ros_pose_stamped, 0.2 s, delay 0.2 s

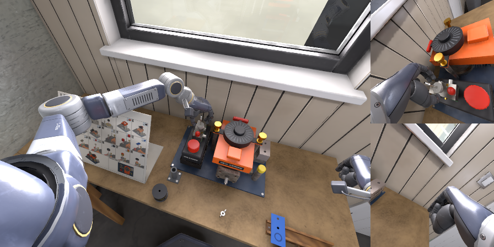R 483 -365 188, 41 -6 -91, 91 -10 41, 0, tips 21 44 80, 17 48 125, 6 44 74, -10 40 66, -22 38 60. L 570 113 149, 0 0 -100, -60 80 0, 40, tips 15 -19 124, 24 -74 125, 6 -75 126, -10 -40 66, -21 -39 59. Base. Camera 107 24 688, 61 21 -76, 32 -95 0
right_pose: {position: {x: 0.4833, y: -0.3646, z: 0.1881}, orientation: {x: 0.729, y: 0.651, z: 0.134, w: 0.162}}
right_gripper: {position: 0.0000}
right_thumb: {thumb_x: 0.0211, thumb_y: 0.0438, thumb_z: 0.0804}
right_index: {index_x: 0.0172, index_y: 0.0478, index_z: 0.1245}
right_middle: {middle_x: 0.0061, middle_y: 0.0435, middle_z: 0.0743}
right_ring: {ring_x: -0.0100, ring_y: 0.0400, ring_z: 0.0658}
right_little: {little_x: -0.0219, little_y: 0.0384, little_z: 0.0598}
left_pose: {position: {x: 0.5703, y: 0.1134, z: 0.1489}, orientation: {x: 0.319, y: -0.948, z: -0.002, w: 0.002}}
left_gripper: {position: 0.0401}
left_thumb: {thumb_x: 0.0149, thumb_y: -0.0192, thumb_z: 0.1244}
left_index: {index_x: 0.0239, index_y: -0.0740, index_z: 0.1250}
left_middle: {middle_x: 0.0064, middle_y: -0.0746, middle_z: 0.1258}
left_ring: {ring_x: -0.0098, ring_y: -0.0400, ring_z: 0.0659}
left_little: {little_x: -0.0210, little_y: -0.0386, little_z: 0.0594}
base: {forward: 0.0000, left: 0.0000, turn_left: 0.000}

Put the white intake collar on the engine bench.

right_pose: {position: {x: 0.4835, y: -0.3647, z: 0.1883}, orientation: {x: 0.729, y: 0.651, z: 0.134, w: 0.162}}
right_thumb: {thumb_x: 0.0208, thumb_y: 0.0441, thumb_z: 0.0802}
right_index: {index_x: 0.0166, index_y: 0.0485, index_z: 0.1250}
right_middle: {middle_x: 0.0060, middle_y: 0.0436, middle_z: 0.0749}
right_ring: {ring_x: -0.0100, ring_y: 0.0400, ring_z: 0.0657}
right_little: {little_x: -0.0218, little_y: 0.0384, little_z: 0.0597}
left_pose: {position: {x: 0.5706, y: 0.1128, z: 0.1340}, orientation: {x: 0.319, y: -0.948, z: -0.002, w: 0.001}}
left_gripper: {position: 0.0403}
left_thumb: {thumb_x: 0.0150, thumb_y: -0.0194, thumb_z: 0.1244}
left_index: {index_x: 0.0239, index_y: -0.0742, index_z: 0.1251}
left_middle: {middle_x: 0.0064, middle_y: -0.0745, middle_z: 0.1258}
left_ring: {ring_x: -0.0098, ring_y: -0.0400, ring_z: 0.0656}
left_little: {little_x: -0.0211, little_y: -0.0388, little_z: 0.0586}
base: {forward: -0.0001, left: 0.0000, turn_left: 0.000}
